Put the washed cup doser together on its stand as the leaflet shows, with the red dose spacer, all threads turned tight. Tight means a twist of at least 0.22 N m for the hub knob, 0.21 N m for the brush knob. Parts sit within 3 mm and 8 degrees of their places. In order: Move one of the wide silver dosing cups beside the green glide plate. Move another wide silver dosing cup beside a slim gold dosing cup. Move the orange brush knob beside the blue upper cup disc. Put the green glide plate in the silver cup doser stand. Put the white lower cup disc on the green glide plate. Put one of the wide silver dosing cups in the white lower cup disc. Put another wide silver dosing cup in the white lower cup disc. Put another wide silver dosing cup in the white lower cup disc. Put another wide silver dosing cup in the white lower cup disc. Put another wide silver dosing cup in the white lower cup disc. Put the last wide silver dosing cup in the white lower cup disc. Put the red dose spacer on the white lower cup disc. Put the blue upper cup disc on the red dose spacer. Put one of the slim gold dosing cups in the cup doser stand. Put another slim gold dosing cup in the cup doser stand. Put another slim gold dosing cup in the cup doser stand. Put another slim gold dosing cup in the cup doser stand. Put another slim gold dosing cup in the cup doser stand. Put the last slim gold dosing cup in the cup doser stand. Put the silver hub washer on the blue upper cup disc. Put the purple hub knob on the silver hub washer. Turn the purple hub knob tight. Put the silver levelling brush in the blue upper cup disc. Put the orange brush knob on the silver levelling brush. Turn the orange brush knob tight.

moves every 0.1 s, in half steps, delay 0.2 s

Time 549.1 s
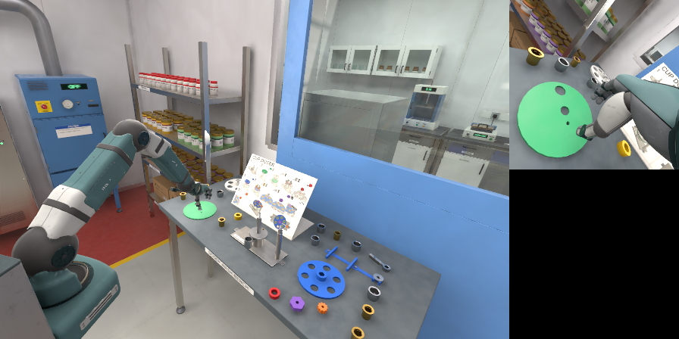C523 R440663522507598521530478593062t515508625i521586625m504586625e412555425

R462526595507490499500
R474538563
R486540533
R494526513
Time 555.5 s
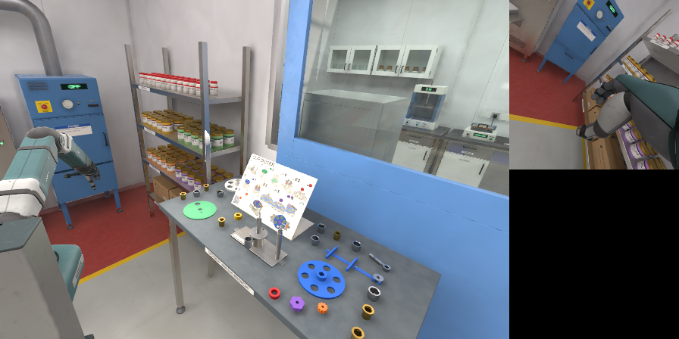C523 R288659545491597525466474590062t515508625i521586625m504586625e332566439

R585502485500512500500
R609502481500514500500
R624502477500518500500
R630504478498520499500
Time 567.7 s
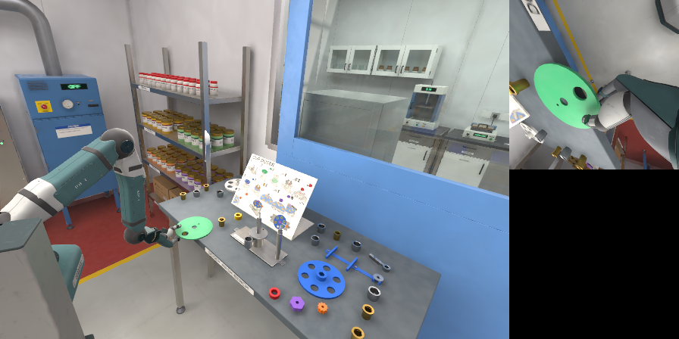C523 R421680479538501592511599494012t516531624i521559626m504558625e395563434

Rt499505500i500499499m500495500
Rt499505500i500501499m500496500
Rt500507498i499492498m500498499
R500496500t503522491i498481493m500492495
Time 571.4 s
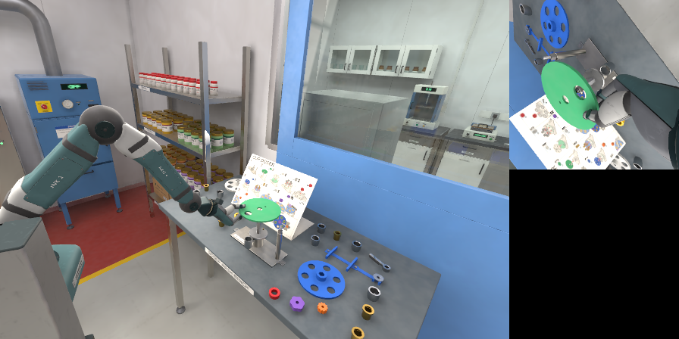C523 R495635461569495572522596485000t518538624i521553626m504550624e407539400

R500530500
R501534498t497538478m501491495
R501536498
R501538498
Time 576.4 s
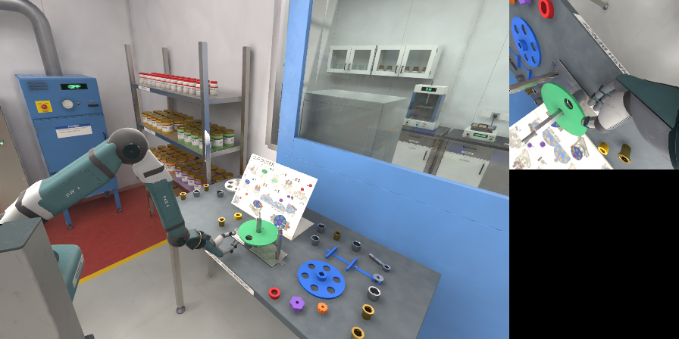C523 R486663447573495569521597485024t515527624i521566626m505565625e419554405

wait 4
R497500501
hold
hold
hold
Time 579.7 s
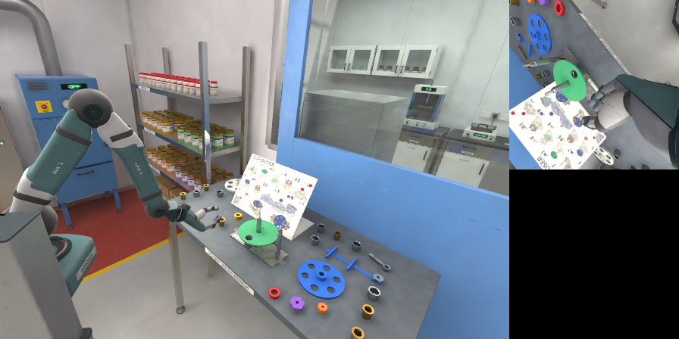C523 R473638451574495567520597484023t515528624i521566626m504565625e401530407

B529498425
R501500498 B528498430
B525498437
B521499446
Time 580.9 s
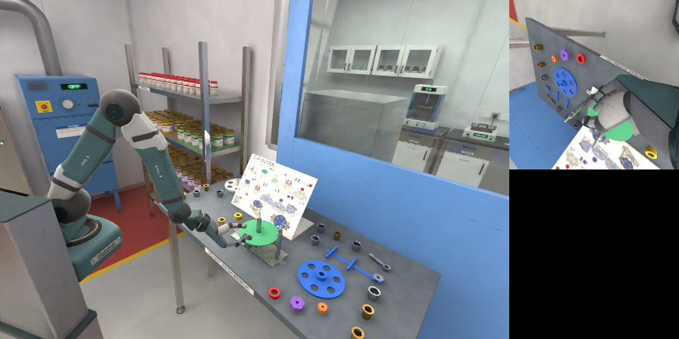C523 R497638429593495537514597479023t515528624i521566626m504565625e414531413

R498500504 B555503567
R497500501 B558504570
B557504569
B553503563
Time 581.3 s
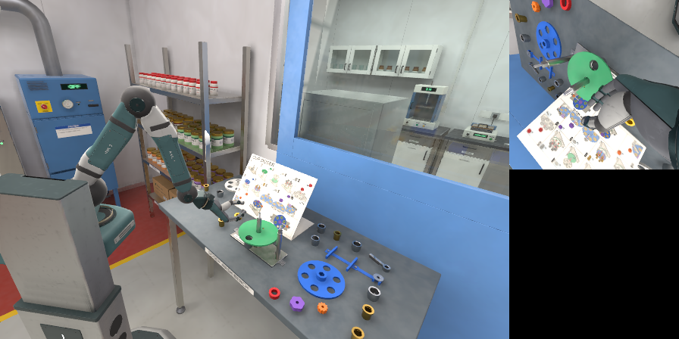C523 R491638480584495555518597482023t515528624i521566626m504565625e412530448

B544502552
R500498496501500498500 B533502539
B519501523
R500500496500500500500
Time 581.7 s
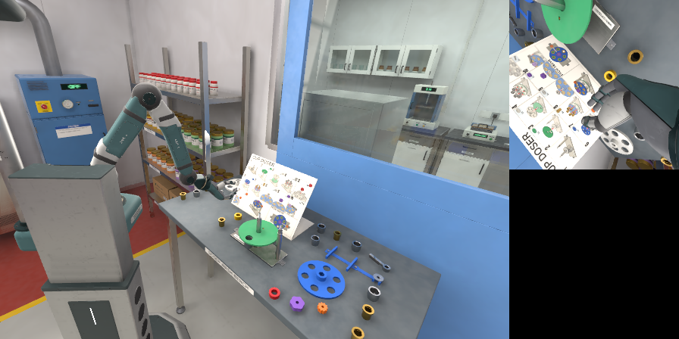C523 R479638515575495566520597484023t515528624i521566626m504565625e407530469

R503498495
R502498496
hold
hold
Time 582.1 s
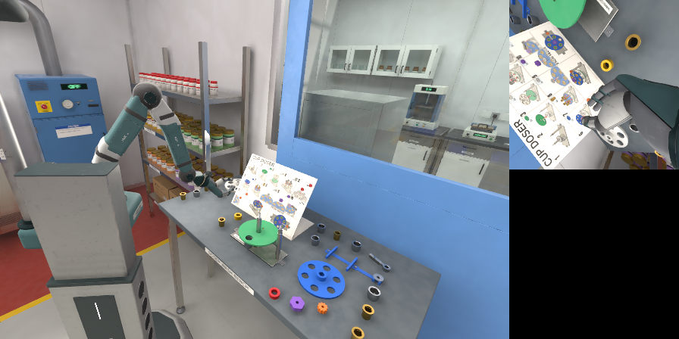C523 R477638520573495568521597485023t515528624i521566626m504565625e405531476

hold
hold
hold
R500474509498498499500t500496500i500504500m500505500
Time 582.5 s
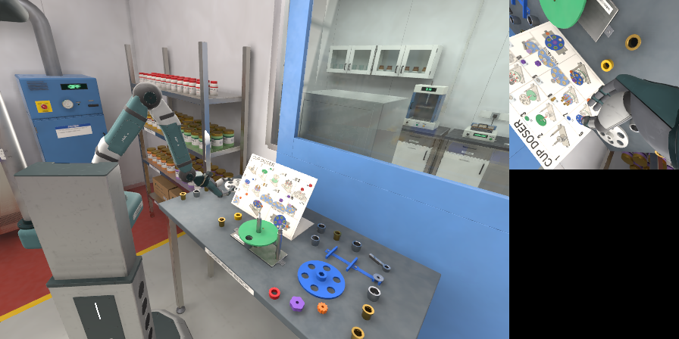C523 R477638520573495568521597485023t515528624i521566626m504565625e405531476

R500452520491492496500t500484500i500516500m500517500
R496452531469474485500t500484500
R491468542448456475500
R492482549435446469500
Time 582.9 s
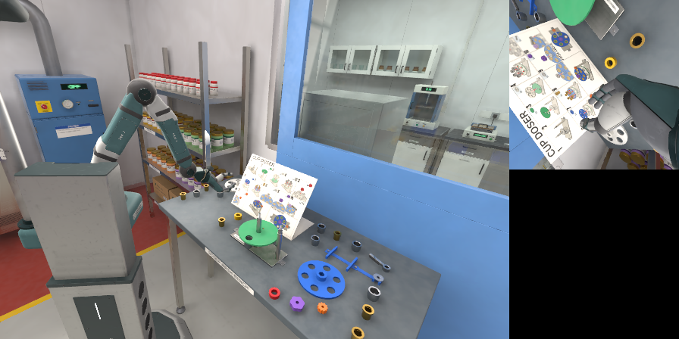C523 R477631524567499575527594477048t515516625i521578626m504579625e399527473

R492490549432440466500
R491492551432436466500
R493494557434434466500
R497494563437432466500
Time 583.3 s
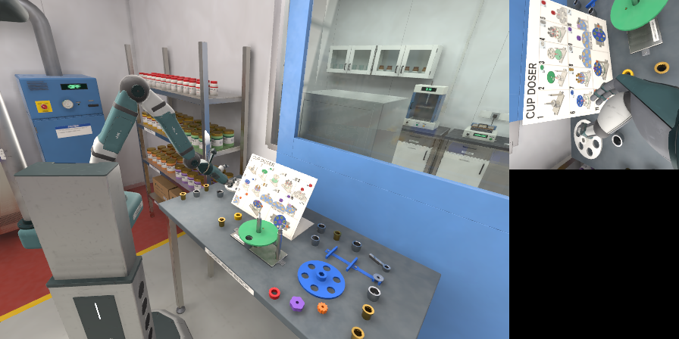C523 R474629535533528590562566457056t515511624i521582626m504582625e396525472

R501494567437430466500
R505492573438428466500
R509492579440428467500
R512494587443426466500
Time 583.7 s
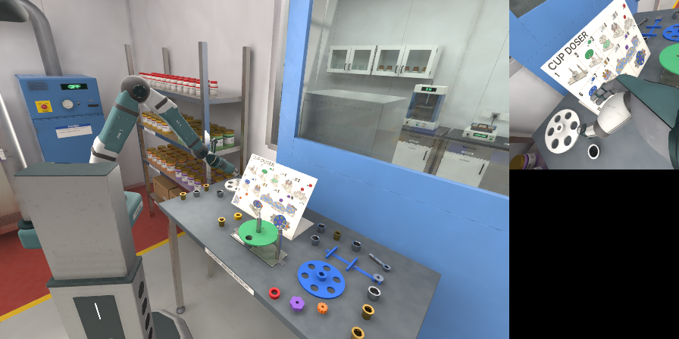C523 R473629549501564576592529474056t515511624i521582626m504582625e397526476

R514496593446424465500
R514496595447422466500
R518500597450422465500
R518522602456424468500
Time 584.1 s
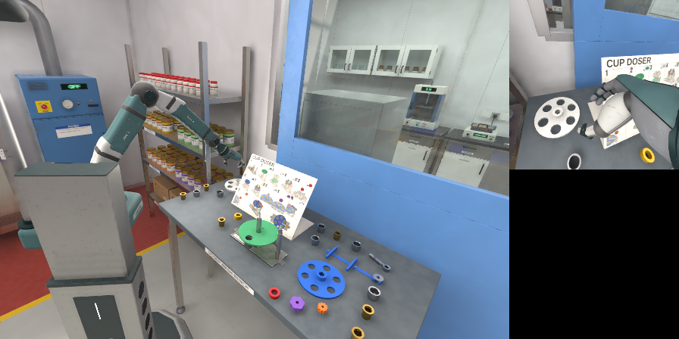C523 R476630566487591540597504523056t515511624i521582626m504582625e402533485

R516550603459428470500
R511584594469442476500
R505610578481460484500
R502622561492476489500
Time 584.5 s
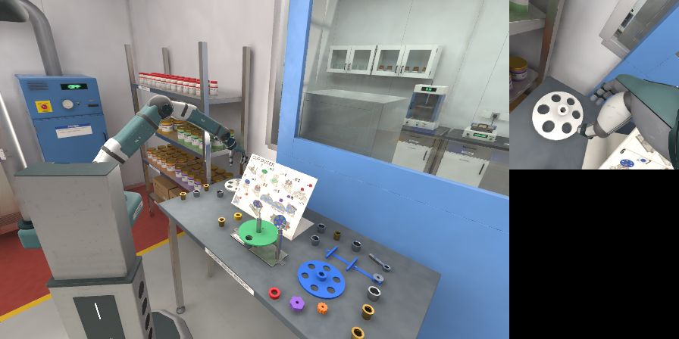C523 R480640585495600505573500568056t515511624i521582626m504582625e410550500

R502618547496486494500
R502594534
R500566522503498499500
R499534511
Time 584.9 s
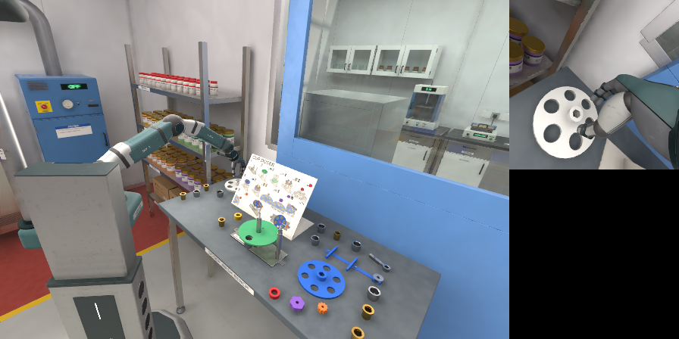C523 R480661595499600499564501577056t515511624i521582626m504582625e414565509

hold
hold
hold
R500514500t500506500i500495500m500495500
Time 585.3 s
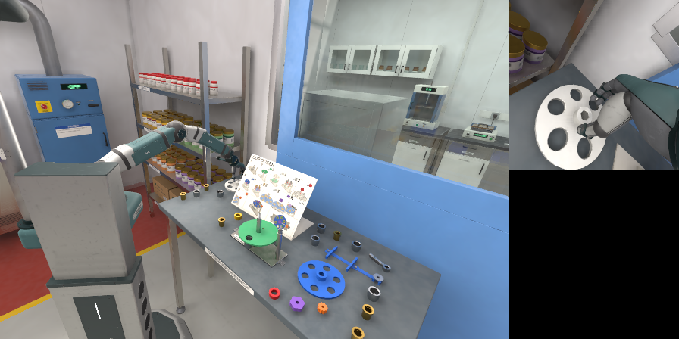C523 R480667597500600500564500577056t515511624i521582626m504582625e416573512

R500528500
R500534500t500506500i500495500m500495500
R501530498t500504500i500494500m500495500
R501518498t500504500i500494500m500495500
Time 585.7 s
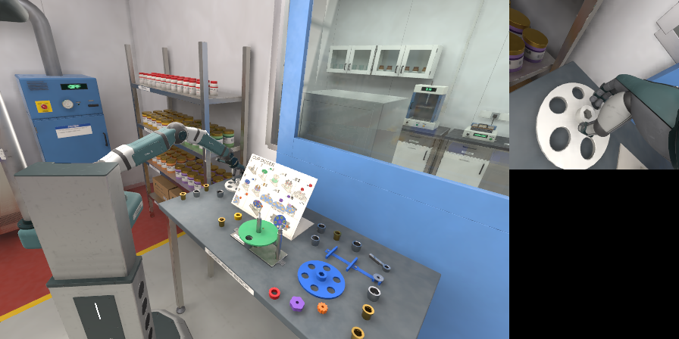C523 R480672597500600500564500577046t515516625i521577626m504578625e416576513

Rt500504500i500494500m500495500
Rt500504500i500494500m500495500
Rt500504500i500493500m500495500
Rt499500500i500498500m500495500
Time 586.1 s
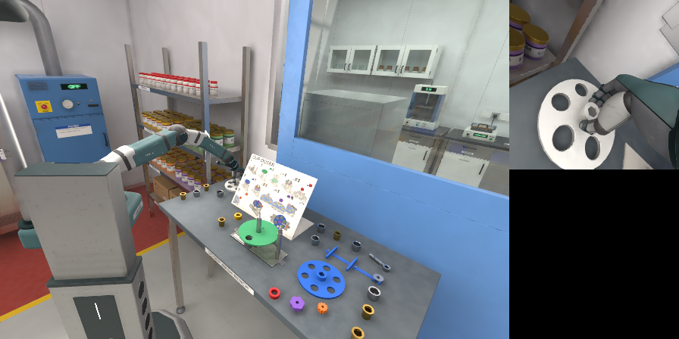C523 R480674597500600500564500577036t515520625i521571626m505572625e417577513

Rt500499500m500495500
Rt500507499i499494499m500499500
Rt501516497i499489497m500498499
R498498499t501519496i499488497m500497498
R500490500t501517496
R500468500t501517496i500487496m500495498
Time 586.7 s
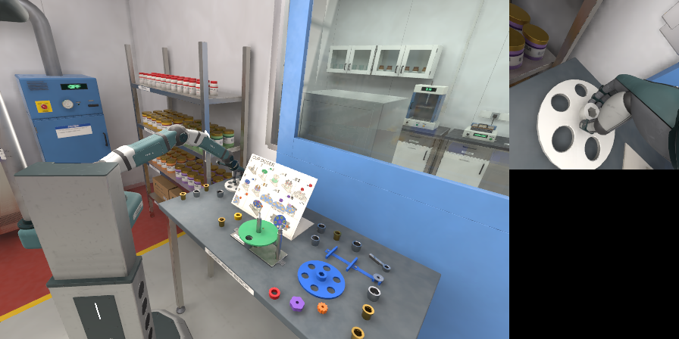C523 R480674597500600500564500577032t515521625i521568626m504568625e417577513

R500440500t502519495i499486496
R500404500t502521495i499484496m500494498
R500380500t503523494i499484495m500493498
R500366500
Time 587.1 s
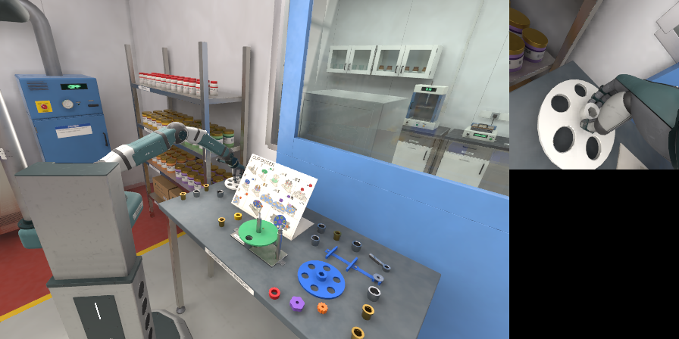C523 R480668597500600500564500577031t515522624i522567626m504568625e416573512

R500362500
R501360498m500494498
R501360494
R501362483500502500500
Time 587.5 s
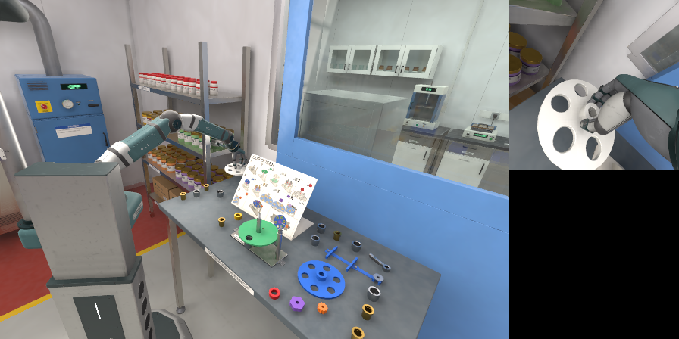C523 R480638597500600500564500577030t515522624i522567626m504568625e411557506

R501368465
R504384436500506500500
R507406410499510502500
R508436384499514502500
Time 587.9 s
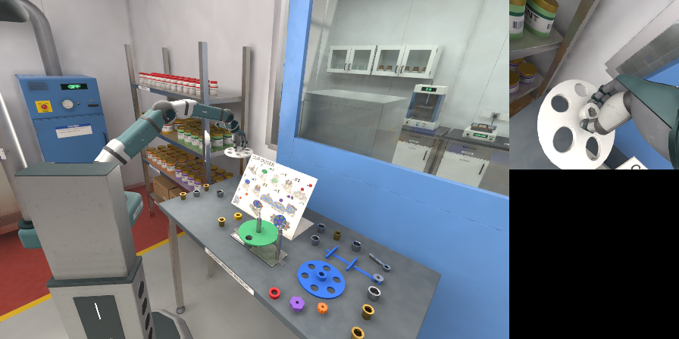C523 R481613593500600500565499576030t515522624i522567626m504568625e408548501

R511468370500516500500
R512494362498518499500
R512512362497518501500
R514522363497520501500
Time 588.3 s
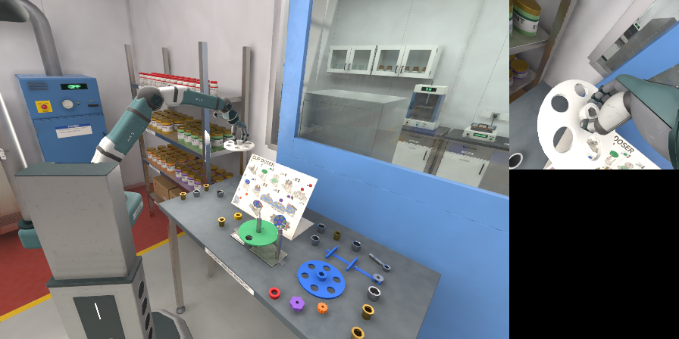C523 R482599571500600501572499570030t515522624i522567626m504568625e401533486

R517526362497522501500
R524526361497522501500
R528528363498524499500
R532528362498526499500
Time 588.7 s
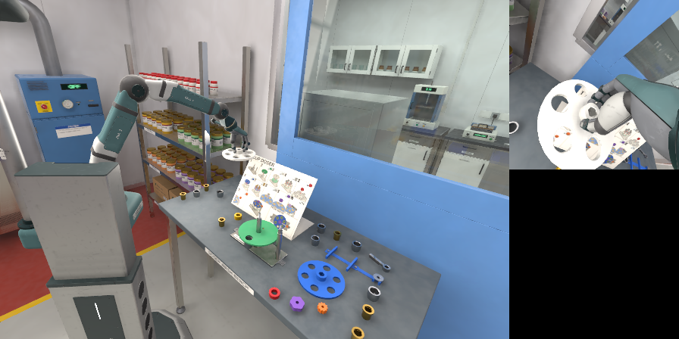C523 R484602542500600500581499559030t515522624i522567626m504568625e395524472

R537528362497526501500
R543528363497526501500
R548530366498528499500
R552528367500528500500
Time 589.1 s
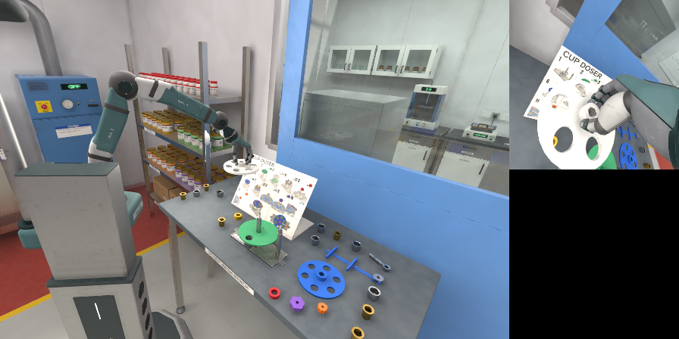C523 R490608514500600500590500543030t515522624i522567626m504568625e392521463

R552528367500528500500
R555530366498526499500
R556532367498526499500
R550542380498524499500
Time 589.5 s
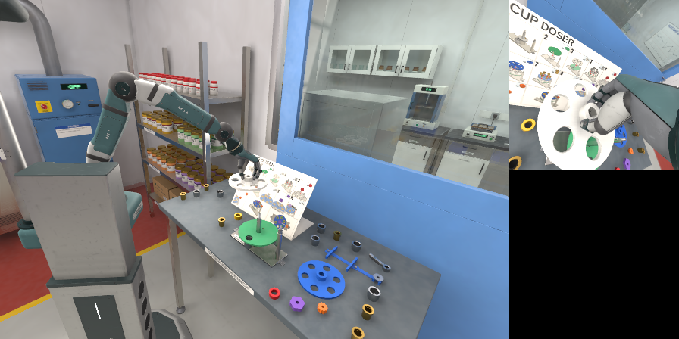C523 R501615485500600500598500522030t515522624i522567626m504568625e398523456

R542552398498520499500
R526556435498512499500
R513552468
R503532488
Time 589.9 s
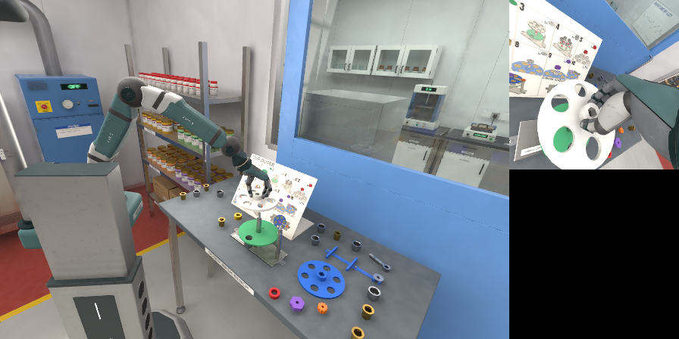C523 R510623464500600500600500508030t515522624i522567626m504568625e405526453

hold
R499500497
hold
hold
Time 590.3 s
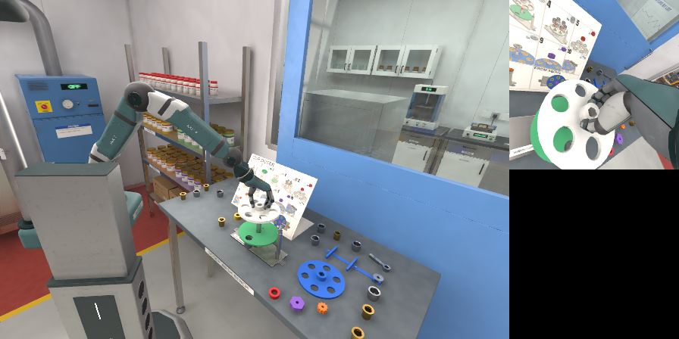C523 R512630460500600499600500506030t515522624i522567626m504568625e409528452

hold
R501500498502502501500
R503504499504504502500
R502516501
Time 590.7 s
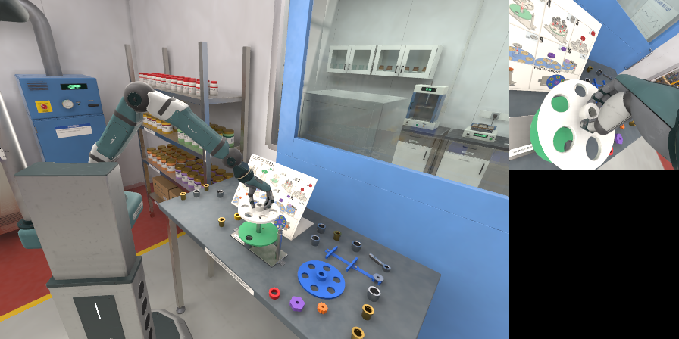C523 R512630460500600500600500505030t515522624i522567626m504568625e410529452

R502528501
R500536500
R498538499
R498540499
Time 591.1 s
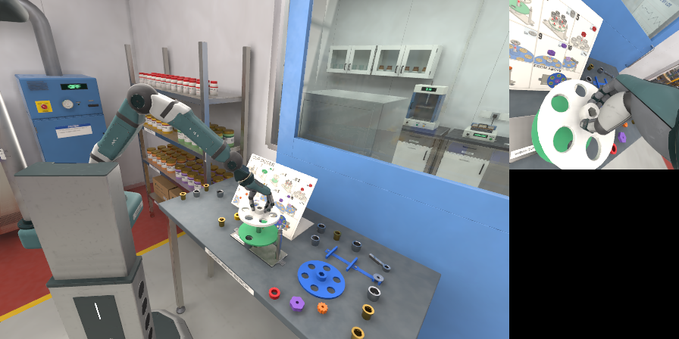C523 R512635460500600501600500504030t515522624i522567626m504568625e412530452

R500542500
R497556501500500500500
R497562501
R497556501
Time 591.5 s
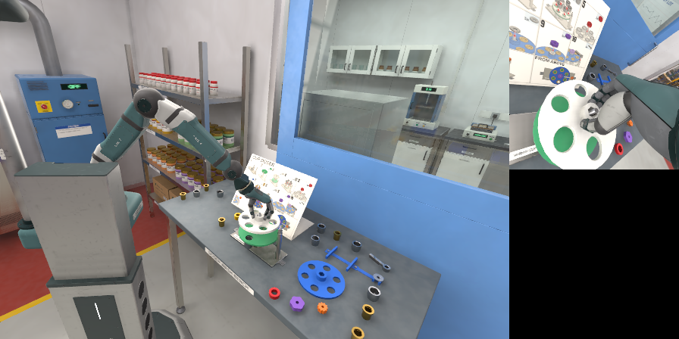C523 R512644460500600501600500504030t515522624i522567626m504568625e416533452

R497544501
R497524501
hold
hold
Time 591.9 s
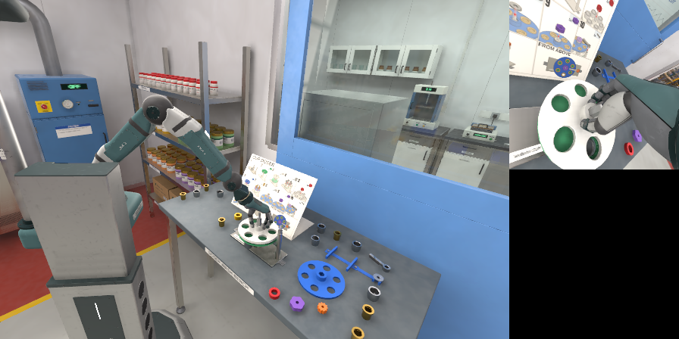C523 R512655460500600501600500504030t515522624i522567626m504568625e422538452

hold
R497500501t502512498i499491498m500497499
Rt500501500i500499500m500499500
Rt500498500i500502500m500502500
Rt500496500i500504500m500504500
Rt500490499i500512499m500510499
R499500502t501489500i500516499m500514500
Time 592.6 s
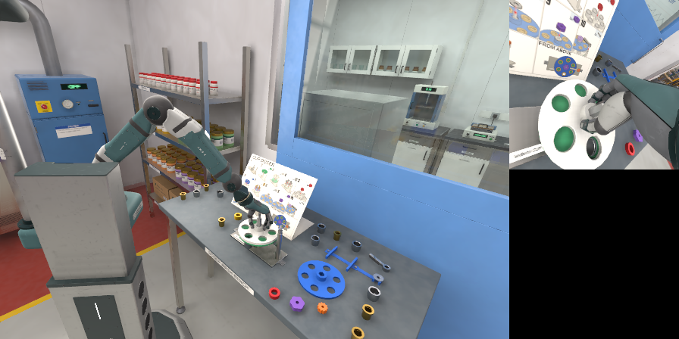C523 R512655460500600501600500504036t514520625i522571626m504571625e423539452

Rt501493500i500510499m500510500
Rt501498500i500503500m501504500
hold
hold
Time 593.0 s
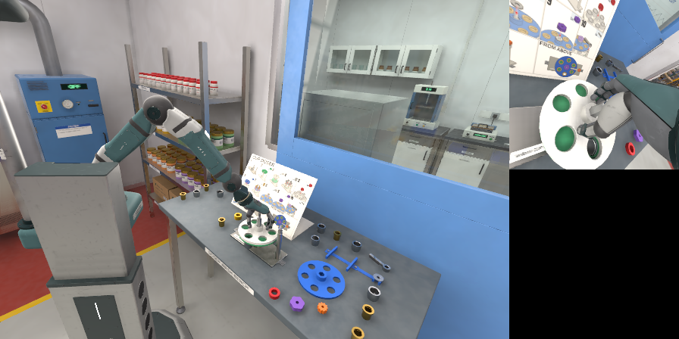C523 R512655460500600501600500504057t515511624i522583626m504583625e423539452

R500498500
R500494500
R500478500
R500456500
R500430500
R500408500
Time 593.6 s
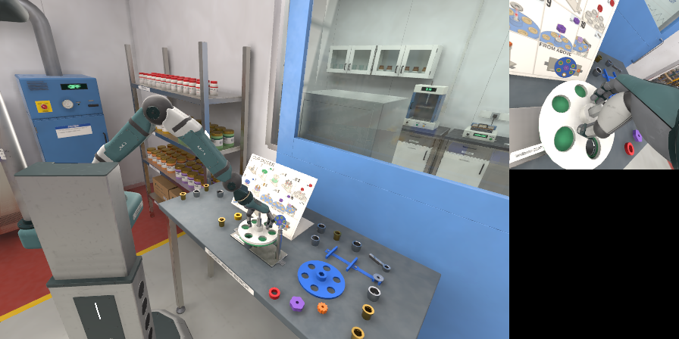C523 R512653460500600501600500504057t515511624i522583626m504583625e422538452

R500406500
R498424499
R500452500
hold
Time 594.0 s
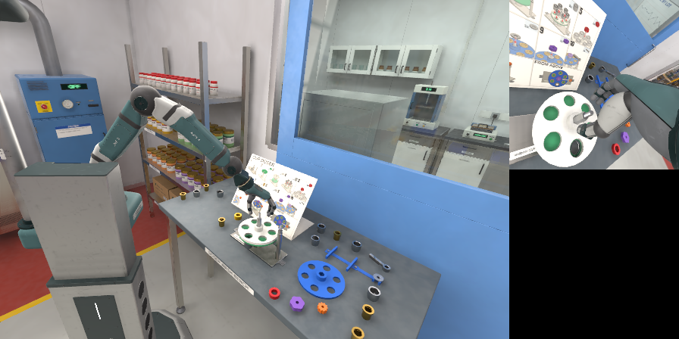C523 R512636460500600501600500504057t515511624i522583626m504583625e413531452

R500496500
R500500500
hold
Ri499501500m500499500
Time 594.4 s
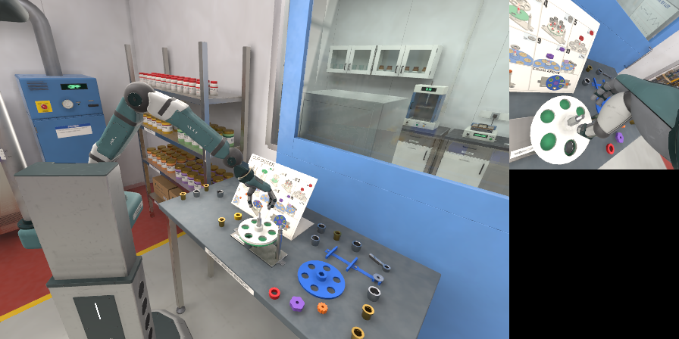C523 R512630460500600501600500504057t515511624i522583626m504583625e410529452

Rt499495501i498506501m500489497
Rt499486501i496515500m500474482
Rt500480499i495518499m501466464
Rt501483498i496515497m502474460
Rm501488472
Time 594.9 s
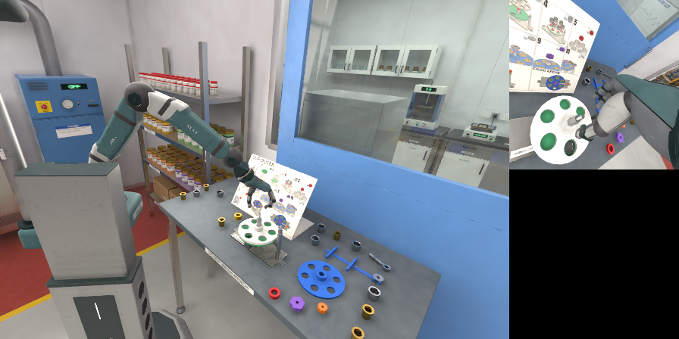C523 R512630460500600501600500504061t514502625i519594626m504563614e410529452

Rt500495499
Rm500498493
Rm500500495
R494504513500498500500t500512501i500489500
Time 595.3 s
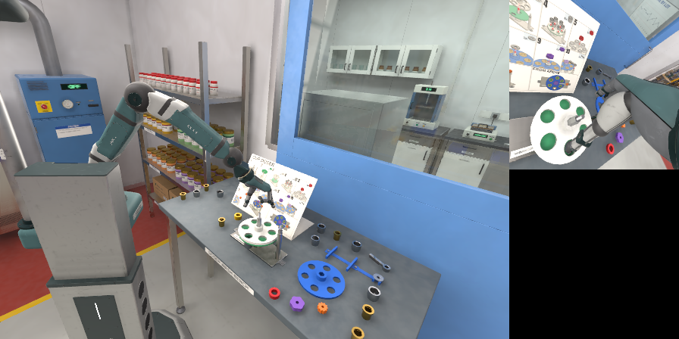C523 R512630460500600501600500504070t515488623i516601625m506544578e410529452

R483508532500494500500
R467516560500488500500t500514501i500490500
R453524584500482500500t500512500i500491499
R442528603500478500500t500511500i500496500
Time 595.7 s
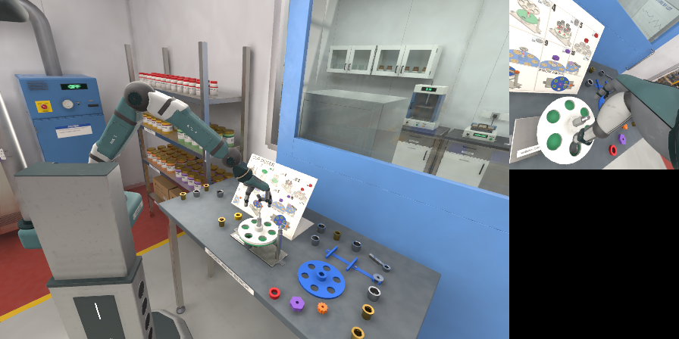C523 R510631465500600501600500507054t515498624i516591626m506544574e409528453

R438532612500476500500t500505500i500496500
R436532616500474500500t500501500
R437532618500474500500t500504500i500493500
R435532622500472500500t500502500i500498500
